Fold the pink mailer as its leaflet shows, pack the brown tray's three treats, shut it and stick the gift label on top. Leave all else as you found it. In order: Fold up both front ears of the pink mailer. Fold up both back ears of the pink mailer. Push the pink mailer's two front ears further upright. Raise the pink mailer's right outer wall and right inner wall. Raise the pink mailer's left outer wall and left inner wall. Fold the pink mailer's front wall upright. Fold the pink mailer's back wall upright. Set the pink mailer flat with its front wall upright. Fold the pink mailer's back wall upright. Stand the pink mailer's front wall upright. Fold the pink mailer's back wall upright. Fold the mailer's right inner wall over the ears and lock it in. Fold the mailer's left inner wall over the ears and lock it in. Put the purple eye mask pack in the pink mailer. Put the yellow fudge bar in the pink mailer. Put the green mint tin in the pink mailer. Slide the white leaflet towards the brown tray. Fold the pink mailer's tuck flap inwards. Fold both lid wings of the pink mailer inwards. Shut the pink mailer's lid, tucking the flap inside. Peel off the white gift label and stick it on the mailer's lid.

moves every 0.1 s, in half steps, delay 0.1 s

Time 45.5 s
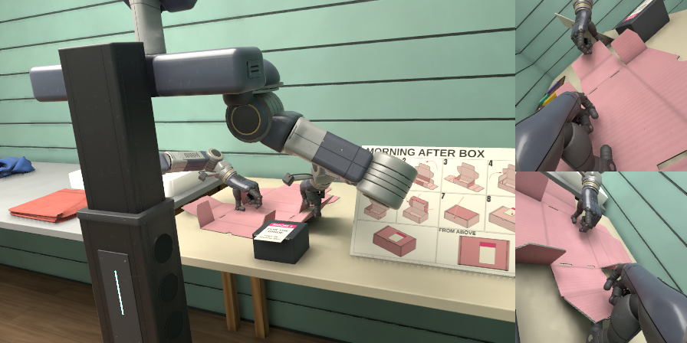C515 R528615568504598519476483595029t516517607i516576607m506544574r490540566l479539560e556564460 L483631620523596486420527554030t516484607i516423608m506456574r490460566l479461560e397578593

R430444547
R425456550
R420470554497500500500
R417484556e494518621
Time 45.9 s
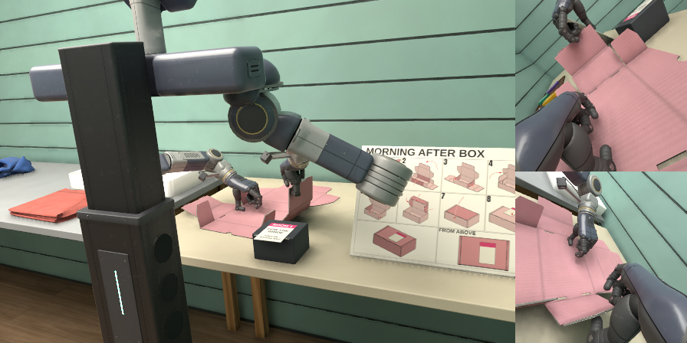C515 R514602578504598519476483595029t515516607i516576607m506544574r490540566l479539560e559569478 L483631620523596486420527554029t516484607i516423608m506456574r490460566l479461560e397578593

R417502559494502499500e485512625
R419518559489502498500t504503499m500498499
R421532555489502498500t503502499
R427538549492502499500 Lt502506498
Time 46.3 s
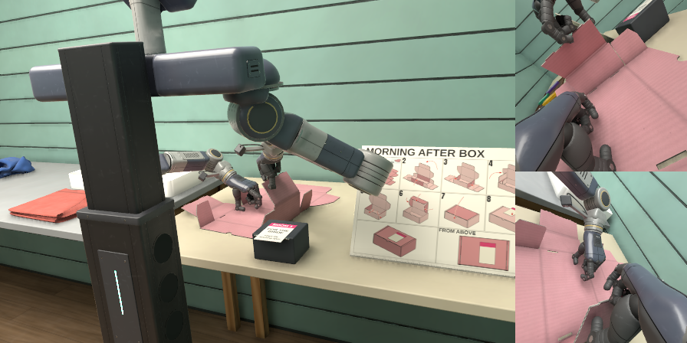C515 R495602592505599512476490596028t516517607i516576607m506544574r490540566l479539560e553572511 L483631620523596486420527554029t516483607i516423608m506456574r490460566l479461560e397578593

R437542539496500498500
R454536529m500500501e471508541
R497504500500500500500e502496503
R538468474e530486466
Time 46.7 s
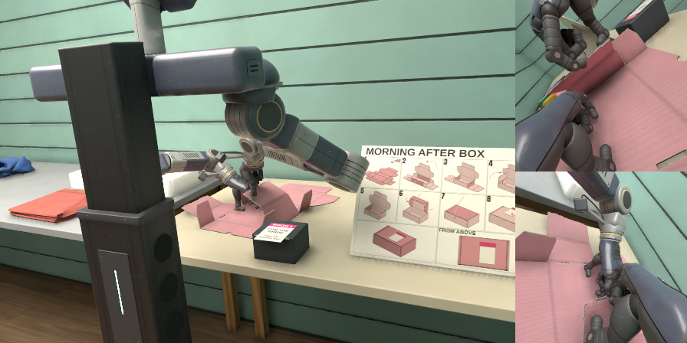C515 R484610599506599508476493597027t517518606i516576607m506543574r490540566l479539560e547574520 L482631620523596486420527554029t516483607i516423608m506456574r490460566l479461560e397578593

R558450460e541480448
R561448458503500500500t500499500e539478444
R558446460503500500500
R552444462506498501500t499499500 Lt502506498
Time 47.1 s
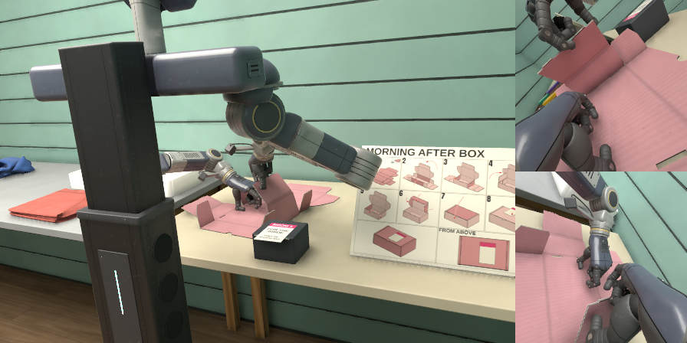C515 R494601592505599509477492597027t517518606i516576607m506543575r490540566l479539560e555571511 L482631620523596486420527554029t516483606i516423608m506456574r490460566l479461560e397578593

R550440463508498501500
R546448468506498501500t500504500i500496501 L492506499
R525490497500486500500t500505500 L484470502
R499536526493474498500i500495500 L471432504498500501500
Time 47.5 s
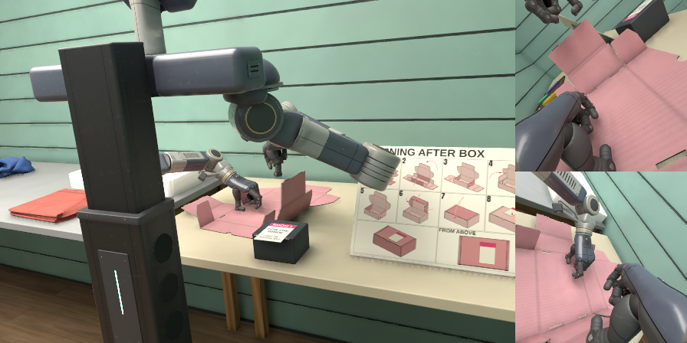C515 R505589584504599514475487596027t516518606i516576607m506543575r490540566l479539560e560567497 L482631620522596486420527554029t516483607i516423608m506456574r490460566l479461560e397578593

R486558538490470497500t500503500i500495500e498492531 L442430513502500503500t499500499e449482505
R484562539490468497500i501495500e497492540 L411458518504500505500t498498499e440484499
R486560538492468499500i501495500e492496543 L397478521503500508500e440490492
R486560538492468499500t500496500i501495500e488498548 L394486521503500508500t499498500e444492491
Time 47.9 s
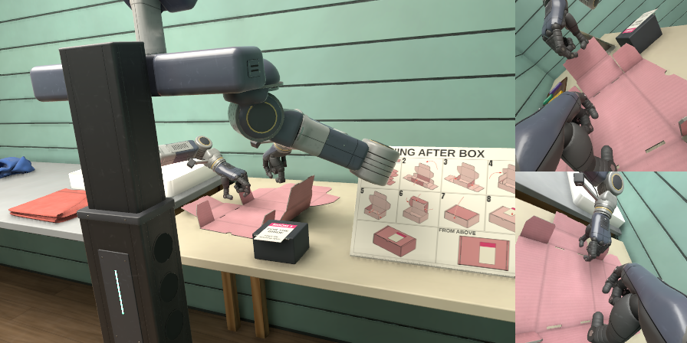C515 R504601592503600508452494588018t516523607i517569608m506543575r490540566l479539560e560565504 L467619623519597487419523554030t516484607i516423608m506456574r490460566l479461560e383575593

R486560538490468497500i501495500 L397494521505502506500t500499500e447490489
R486562538490468497500i500495500 L397500521506502508500
R487562539493468498500i500495500 L397512521504502509500
R487560537493468498500i500495500 L399524522504500509500
